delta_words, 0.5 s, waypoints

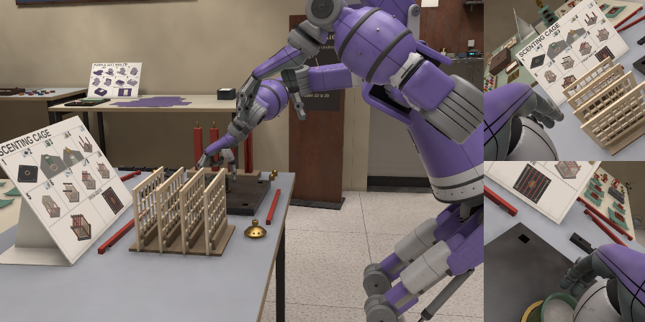R -80 413 1402, 1 100 0, -99 1 17, 76, tips 15 1 125, 24 92 125, 6 92 125, -10 41 66. L 59 155 971, 0 100 0, 98 0 -21, 96, tips 15 12 123, 21 -106 124, 4 -106 125, -13 -107 122. Base. Camera 481, -1 25 97, 100 2 0

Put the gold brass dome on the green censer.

R right 3 up 90 near 9 ccw 2 close 1t500501500i500499500m500499500r500500500 B500500500
